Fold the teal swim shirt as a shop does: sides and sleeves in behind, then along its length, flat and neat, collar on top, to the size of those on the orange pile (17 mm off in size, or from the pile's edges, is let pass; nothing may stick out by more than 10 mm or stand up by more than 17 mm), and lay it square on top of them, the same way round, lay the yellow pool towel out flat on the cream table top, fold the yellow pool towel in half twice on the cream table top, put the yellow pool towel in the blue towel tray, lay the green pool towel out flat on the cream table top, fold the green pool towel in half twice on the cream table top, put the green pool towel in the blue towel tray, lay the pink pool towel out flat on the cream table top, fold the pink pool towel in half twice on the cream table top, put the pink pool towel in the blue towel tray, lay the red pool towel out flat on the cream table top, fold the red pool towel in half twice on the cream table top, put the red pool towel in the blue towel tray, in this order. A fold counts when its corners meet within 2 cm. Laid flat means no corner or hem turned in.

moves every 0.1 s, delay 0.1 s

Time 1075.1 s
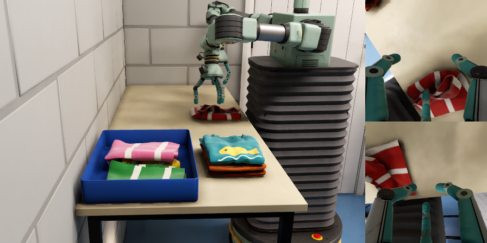C518 R540594699502599486568509573047t500469647i527516646m473516646e543515774 L528599627503595470400503502116t500566647i557467647m443467647e537523578

R498500504504521497500 L507502496503508498500
R498500503504521498500 L507502496503508498500
R498500503503521498500 L507502496503508498500
R498500503503521499500 L507503496503507498500
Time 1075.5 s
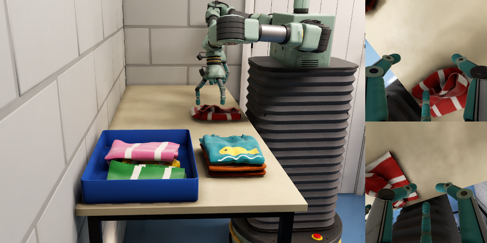C518 R538595700502599490583504556047t500469647i527516646m473516646e543514773 L530600626503596473401506510116t500566647i557467647m443467647e538524575

R498500503503521499500 L507503497503507498500
R498500502502521499500 L507503497502507498500
R499501502502521499500 L507502497502507498500
R499501502502520500500 L507502497502507498500
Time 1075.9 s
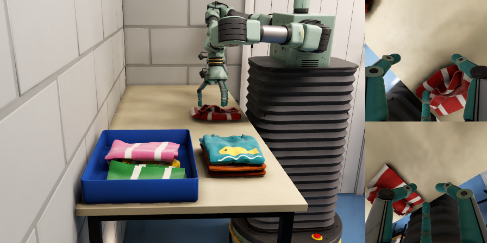C518 R538595701502600492594501535047t500469647i527516646m473516646e542516772 L532602625503597475402508519116t500566647i557467647m443467647e539524573

R499501502502520500500 L506503498503506499500
R499501502502519500500 L506503498503506499500
R499501502502519500500 L506503498502506499500
R499501501502518500500 L506503498502506499500
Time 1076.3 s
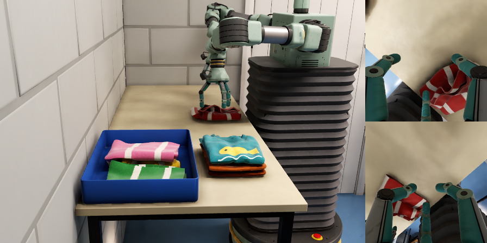C518 R537596702501600494599500514047t500469647i527516646m473516646e542517772 L534603624503598478404508525116t500566647i557467647m443467647e540525571

R499501501502518500500 L506503498502505499500
R499501501502518500500e497501497 L506503498502505499500
R499501501501517500500 L505502498502505499500
R500501501501516500500 L505502499502505499500
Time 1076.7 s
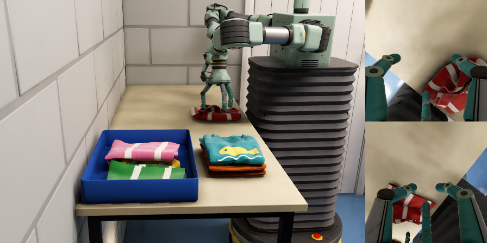C518 R536596703500600496600500494047t500469647i527516646m473516646e541518772 L535604624503598480405509531116t500566647i557467647m443467647e540526569

R500501500501515500500 L505502499501504500500
R500501500502515500500 L505502499501504500500
R500501500502514500500 L505502499501504500500
R500501500501513500500 L504502499501504500500
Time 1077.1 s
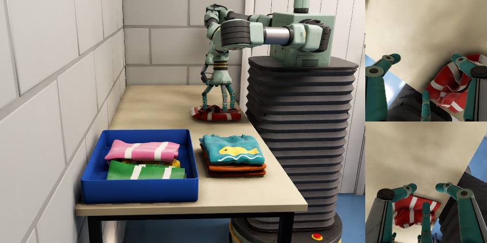C518 R536597703499600498597500477047t500469647i527516646m473516646e541519772 L536605624502598481407509536116t500566647i557467647m443467647e541527568

R500501500501512500500 L504502500501503500500
R500501500501511500500 L504502500501503500500
R500500500501510500500 L504501500
R500500499501509499500 L503501500501502500500
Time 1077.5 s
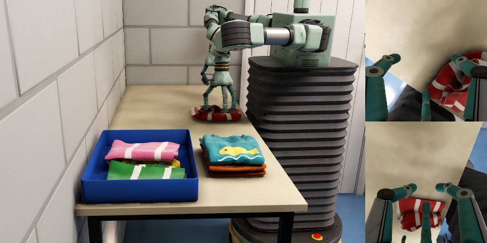C518 R535598703499600499593500464047t500469647i527516646m473516646e540520771 L537606624502598482409509540116t500566647i557467647m443467647e541527567

hold
R501499499500504500500
hold
hold
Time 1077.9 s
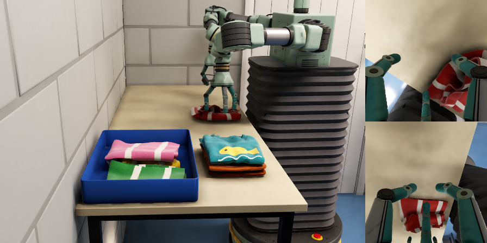C518 R535598703500600499591500458047t500469647i527516646m473516646e540521771 L538606624502598483409509541116t500566647i557467647m443467647e541528567

R501499500
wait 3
R501499500
R501499501
hold
hold
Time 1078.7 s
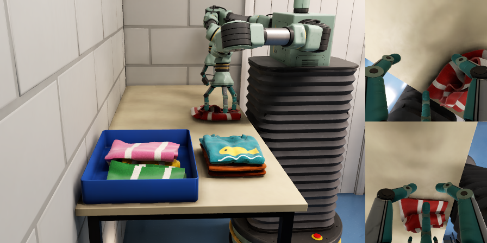C518 R535598703499600499590500457047t500469647i527516646m473516646e540521771 L538606624502598483409509541116t500566647i557467647m443467647e541528567

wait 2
L501501501
L501503503
L501505506
L501506507
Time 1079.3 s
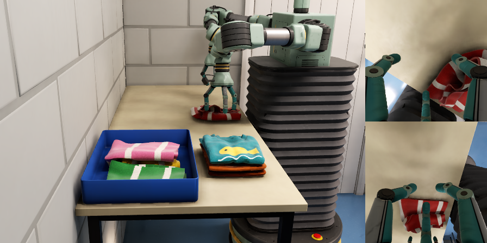C518 R535598703499600499590500457047t500469647i527516646m473516646e540521771 L538607624502598483409509541116t500566647i557467647m443467647e541528567

L501507508
L501508509
L501508511
L500507512
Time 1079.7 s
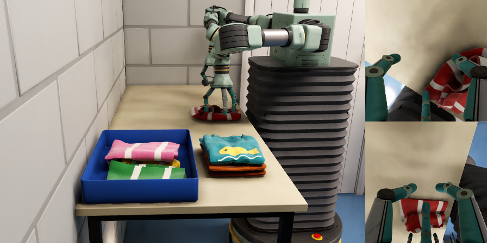C518 R535598703499600499590500457047t500469647i527516646m473516646e540521771 L538609627502598483409509541116t500566647i557467647m443467647e540530570

L500506514
L500505515
L500504516
L501503516
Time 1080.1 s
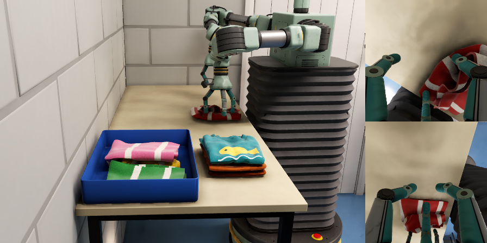C518 R535598703499600499590500457047t500469647i527516646m473516646e540521771 L537612631502598483409509541116t500566647i557467647m443467647e538533574

L500502517
L500501517
L500500517
L500500517
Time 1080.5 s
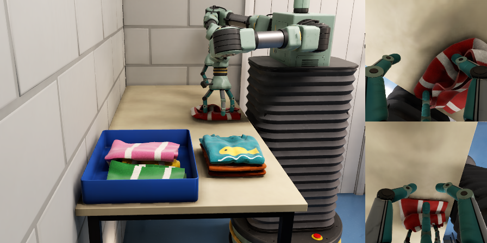C518 R535598703499600499590500457047t500469647i527516646m473516646e540521771 L537613636502598483409509541116t500566647i557467647m443467646e536534580

L500500517
L501501517
L501501516
L501500516
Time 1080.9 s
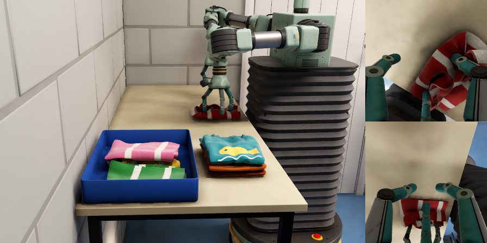C518 R535598703499600499590500457047t500469647i527516646m473516646e540521771 L537613642502598483409509541116t500566647i557467647m443467646e534535585

L500500515
L500500514
L500500513
L500500512t500500499
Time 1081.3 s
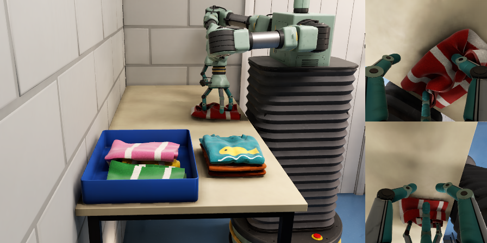C518 R535598703499600499590500457047t500469647i527516646m473516646e540521771 L537614647502598483409509541116t500566647i557467647m443467646e533536590

L501500511
L501500509
L501499506t500501500
hold
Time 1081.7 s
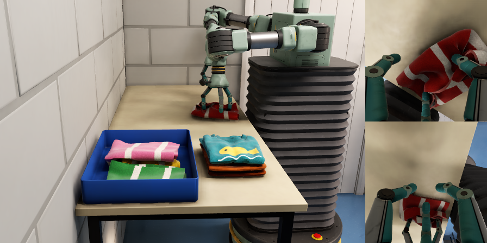C518 R535598703499600499590500457047t500469647i527516646m473516646e540521771 L537614651502598483409509541116t500566646i557467647m443467646e532536594

hold
hold
L501498501
L501496502
L501494505
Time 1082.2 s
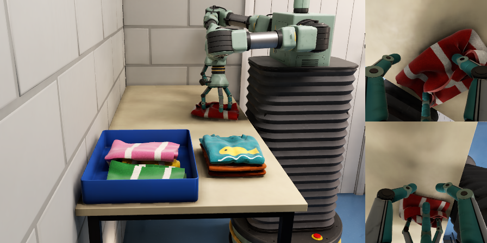C518 R535598703499600499590500457047t500469647i527516646m473516646e540521771 L537614652501598483409509541116t500566646i557467647m443467646e532536595

L501493506
L501493508t500500501
L501494509
L501495511
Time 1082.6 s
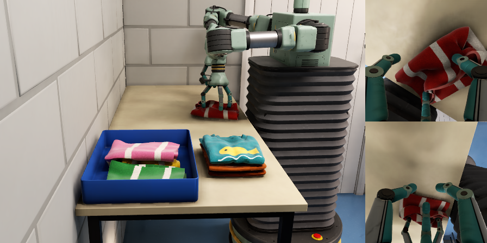C518 R535598703499600499590500457047t500469647i527516646m473516646e540521771 L537612653501598483409509541116t500566646i557467647m443467646e532535596

L501496512
L501497513
L502499513
L502500513t500500499
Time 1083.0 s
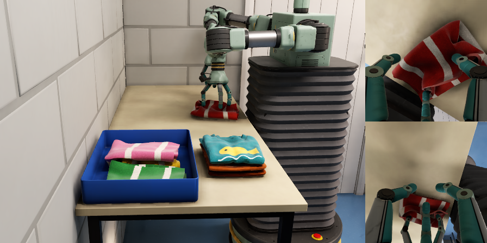C518 R535598703499600499590500457047t500469647i527516646m473516646e540521771 L537611657502598483409509541116t500566647i557467647m443467646e531535600

L502501513
L502501513
L502501512
L501502511
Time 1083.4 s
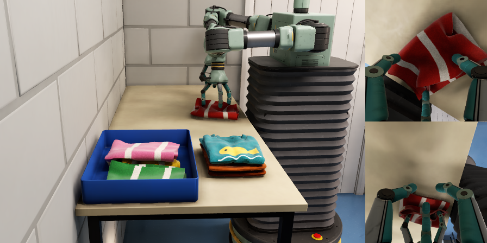C518 R535598703499600499590500457047t500469647i527516646m473516646e540521771 L537612662502598483409509541116t500566646i557467647m443467646e531536604

L501502509
L501502508
L502501507
hold
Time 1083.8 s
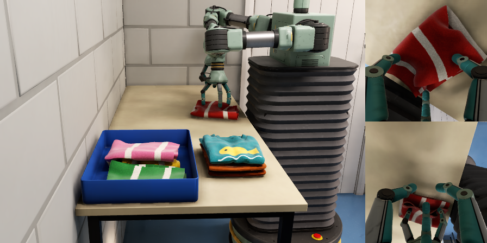C518 R535598703499600499590500457047t500469647i527516646m473516646e540521771 L537613665502598483409509541116t500566646i557467647m443467646e531537608

L501500502
hold
hold
hold
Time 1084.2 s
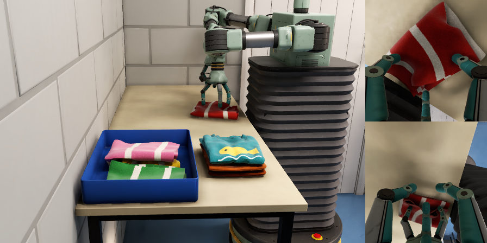C518 R535598703499600499590500457047t500469647i527516646m473516646e540521771 L537613667501598483409509541116t500566646i557467647m443467646e531537609

L502493499t500495500i497502499m504503500
L502486499t500488500i490505499m511507500
L501479498t500488500i490506500
L501477496t500491500i489506500m511506500
L501477495i489507500m511506500
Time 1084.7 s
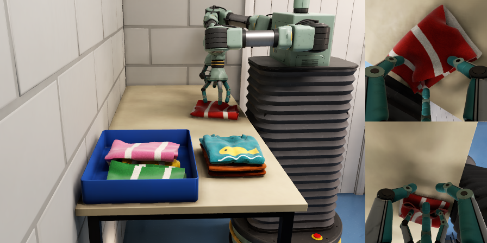C518 R535598703499600499590500457047t500469647i527516646m473516646e540521771 L537609666501598483409508541095t500555646i549472646m452473646e530535609

L501479493500499500500t500497500i489506500m511506500
L499481491501497500500t500495500i489506500m510506500
L499482488501494501500t500493500i496502500m504503500
L497482484502490501500t500488500i496502500m504503500
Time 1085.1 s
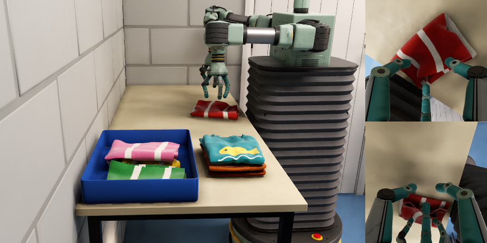C518 R535598703499600499590500457047t500469647i527516646m473516646e540521771 L537603664502599483409508540074t500550646i537479646m464479647e531530607

L496482481502487502500t500496500i499501500m501501500
L494483478502484503500t500492499i487508497m513507497
L493484476503482503500t500497500i498502500m502501500
L492486474503479503500t500496500
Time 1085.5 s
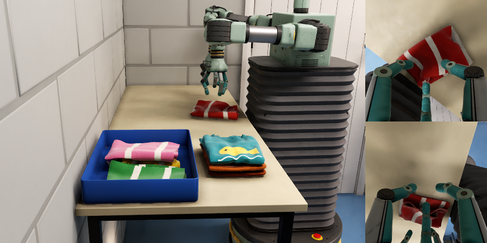C518 R535598703499600499590500457047t500469647i527516646m473516646e540521771 L535598659502599486404505526058t500541646i530483645m470483646e531527599

L492488473504478503500t500492499i493504499m506504499
L492489473504477503500t500498501i502498501m497498501
L493491474504477503500
L494494476503478503500t500503501
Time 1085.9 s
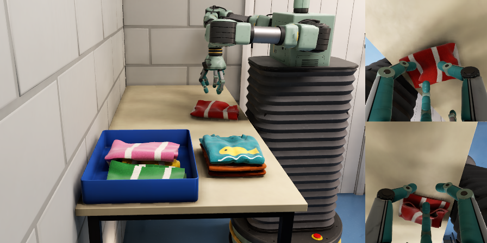C518 R535598703499600499590500457047t500469647i527516646m473516646e540521771 L532594651501600490400501502052t500536646i528484646m471484646e533527588

L495496478503480502500
L496498481503482502500
L496498483503483501500
L497498485503484501500
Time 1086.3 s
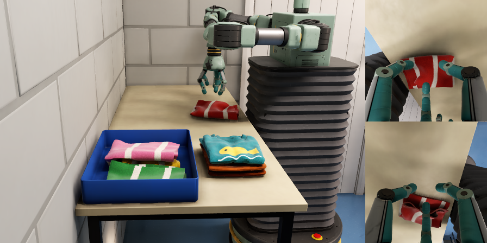C518 R535598703499600499590500457047t500469647i527516646m473516646e540521771 L530593644501600494402499480060t500538647i532481647m467481647e536529579

L498499486503485501500
L499499488503486501500
L499499490503487501500
L499499491502488501500
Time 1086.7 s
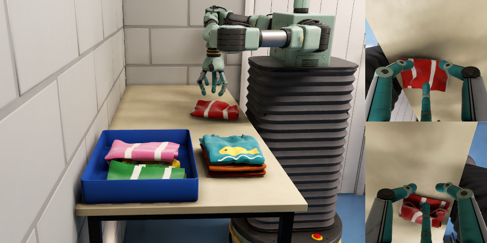C518 R535598703499600499590500457047t500469647i527516646m473516646e540521771 L529593640500600497407499464060t500538647i532481647m467481647e538531573

L499499492502489501500
L500499493502490500500
L500499494502492500500
L501499496501495500500
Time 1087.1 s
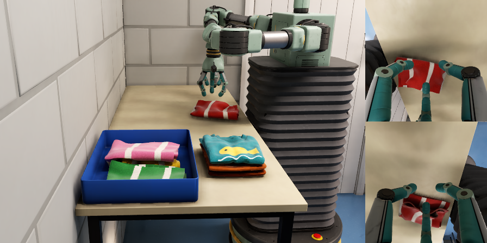C518 R535598703499600499590500457047t500469647i527516646m473516646e540521771 L528593638500600500412500453060t500538647i532481647m467481647e540532569

hold
hold
hold
L501499500500502500500t500504500i504498500m497498500
L502499500500504500500t500512500i511494500m489494500
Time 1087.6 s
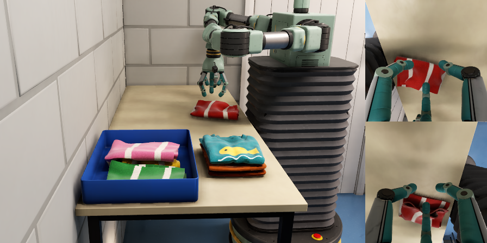C518 R535598703499600499590500457047t500469647i527516646m473516646e540521771 L528593637500600500413500450060t500538647i533481647m467481647e541533568

L502500500500507500500t500520500i518490500m482490500
L503500500500509500500t500524500i522488500m478488500
L503501500500510500500
L504501500500512500500i509495499
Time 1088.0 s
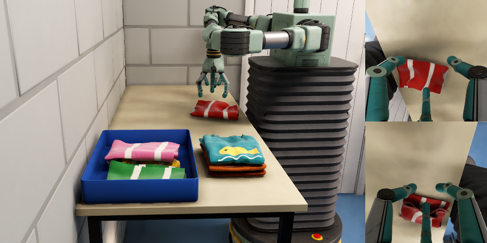C518 R535598703499600499590500457047t500469647i527516646m473516646e540521771 L529594637500600500410500457104t500561647i551470647m448471648e541533568

L504502500500513500500m497498499
L504502500500514500500
L504503500500515500500
L504503500500516501500
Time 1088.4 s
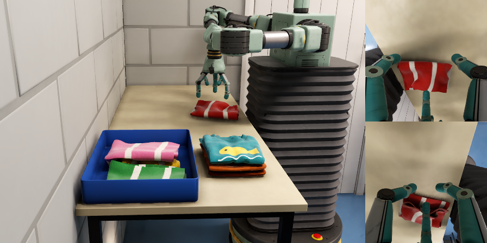C518 R535598703499600499590500457047t500469647i527516646m473516646e540521771 L530594637500600500405500470115t500566647i557467646m443467647e541532568

L504504500500517501500
L504504501500517500500
L504505501500518500500
L505505500500518500500
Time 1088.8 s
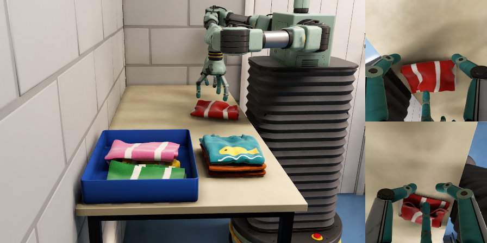C518 R535598703499600499590500457047t500469647i527516646m473516646e540521771 L531596638500600500401500488116t500566647i557467646m443467647e541532568

L505506500500519500500
L505506500500519500500
L505507500500520500500
L504506500500520500500
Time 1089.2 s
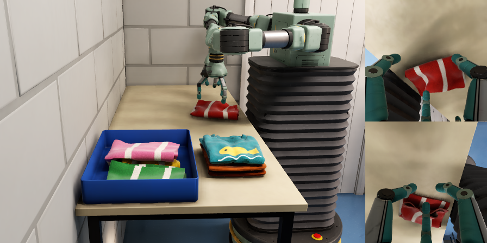C518 R535598703499600499590500457047t500469647i527516646m473516646e540521771 L532598638500600500400500509116t500566647i557467646m443467647e540532569

L504506500500521500500
L504506499500522500500
L504507499500523500500
L504507499500524500500
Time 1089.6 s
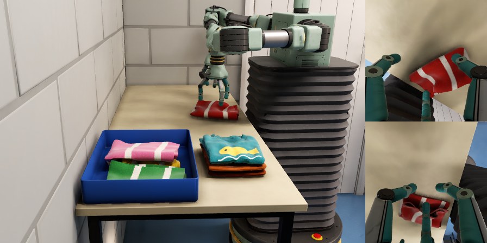C518 R535598703499600499590500457047t500469647i527516646m473516646e540521771 L533601638500600500405500532116t500566647i557467646m443467647e540531569

L504507499500523500500
L504507500500521501500
L504508500500518500500
L504509500500515500500
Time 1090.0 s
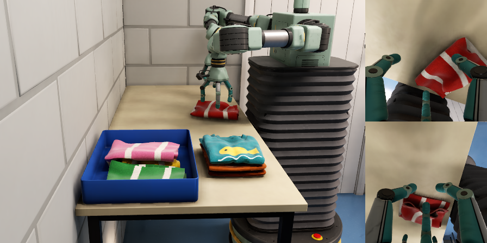C518 R535598703499600499590500457047t500469647i527516646m473516646e540521771 L534603638500600500416500554116t500566647i557467646m443467647e540531569

L504510500501512500500
L504511499500509500500
L504511499500506500500
L503511500500504500500
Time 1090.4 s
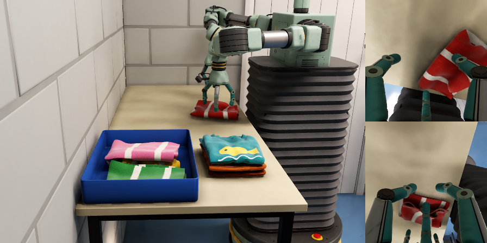C518 R535598703499600499590500457047t500469647i527516646m473516646e540521771 L534607638500600500424500565116t500566647i557467646m443467647e540532569

L502512501
L502514502
L502511502
hold
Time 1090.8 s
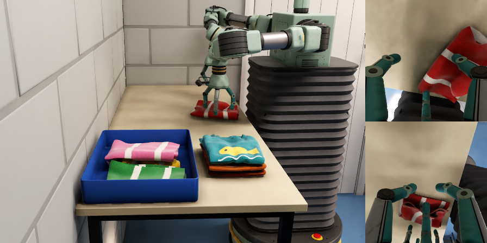C518 R535598703499600499590500457047t500469647i527516646m473516646e540521771 L535611638500600500426500567116t500566647i557467646m443467647e540535570

hold
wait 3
L501501500
L500502500500500501500
L501504501
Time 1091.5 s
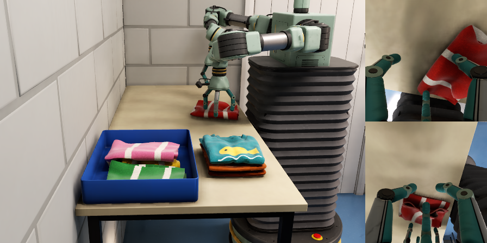C518 R535598703499600499590500457047t500469647i527516646m473516646e540521771 L535612638500600500426500567116t500566647i557467646m443467647e539536571

L501505503
L502505504
L502505505
L502504506
